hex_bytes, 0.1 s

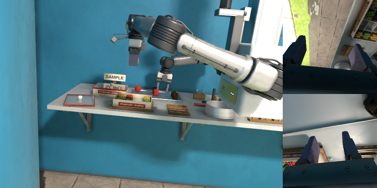R 165 324 1482, -7 100 0, 100 7 -5, 51. L -23 120 1070, 0 100 0, 4 0 100, 94. Base. Camera 407, 2 24 97, 100 -8 0

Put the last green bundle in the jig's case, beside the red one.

8DC8C17F97DE7FE7FF764800800800800800800000800800800
